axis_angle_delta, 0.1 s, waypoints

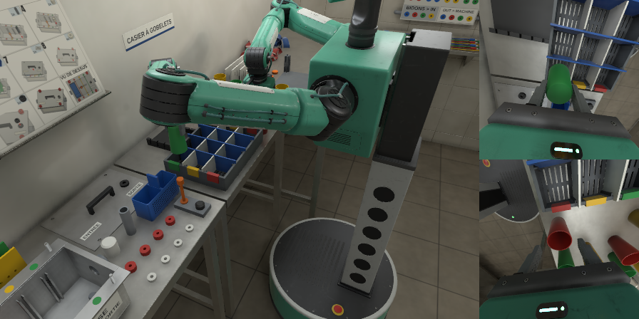R 394 -60 986, 1 -21 -98, 100 5 0, 74. L 555 277 1019, -1 0 -100, -100 -5 1, 48. Base. Camera -105 993 1618, 40 -68 -61, -88 -48 -4

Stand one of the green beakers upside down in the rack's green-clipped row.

right position: 0.0 -0.3 -0.9; rotation: 0.92 -0.24 0.32 0.2
left position: -0.2 0.0 -0.7; rotation: -0.99 -0.11 -0.06 0.5; gripper: 3.8
base: 0.0 0.0 0.0
